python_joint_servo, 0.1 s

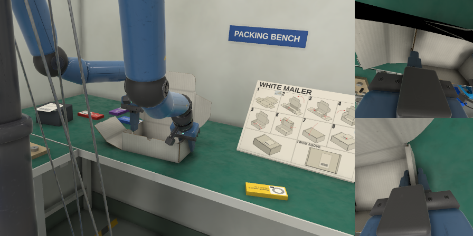R joints -17 4 70 -4 -43 8, 541 -89 33, 52 11 -85, 18 -98 -2, 23. L joints -13 10 78 0 -87 23, 481 126 72, 0 0 -100, 18 -98 0, 0. Torso joints 835. Base. Camera -427 -645 502, 80 51 -31, 55 -83 6
right.servo_j([-0.289, 0.078, 1.228, -0.064, -0.754, 0.148])
right.gripper.move(0.023)
left.servo_j([-0.221, 0.167, 1.353, -0.004, -1.520, 0.397])
left.gripper.move(0.000)
torso.move(0.835)
base.move(0.000, 0.000, 0.000)

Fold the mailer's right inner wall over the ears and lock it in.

right.servo_j([-0.289, 0.078, 1.230, -0.084, -0.749, 0.154])
right.gripper.move(0.000)
left.servo_j([-0.217, 0.173, 1.314, 0.000, -1.494, 0.394])
left.gripper.move(0.001)
